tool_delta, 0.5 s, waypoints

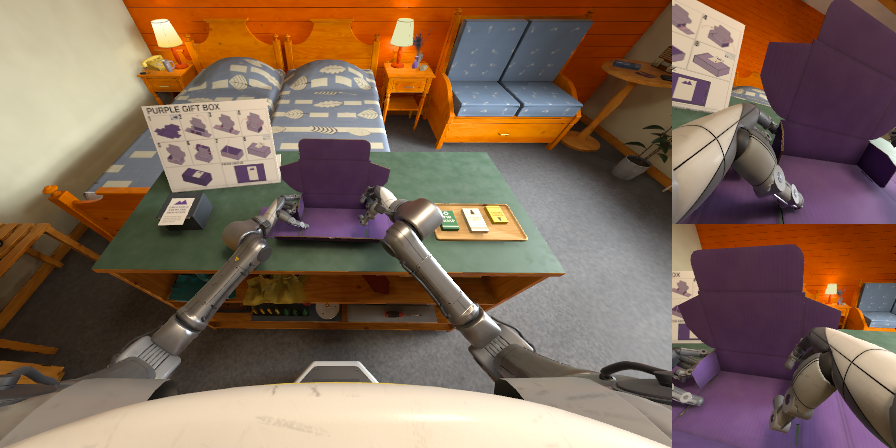R 75 533 465, -58 79 20, 14 -15 98, 28, tips 15 19 122, 17 79 124, 7 47 80, -10 44 71. L -111 595 508, 82 51 25, 14 23 -96, 65, tips 10 2 135, 15 -111 134, 7 -47 71, -11 -46 63. Base. Head 0 52. Camera 629, 0 80 61, 100 0 0

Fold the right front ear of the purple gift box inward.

R482471482511477465496t501504501i500499499m500501500r500499500 L492502507502499504501t499502500i501501501m500500503r500502504 B500500500
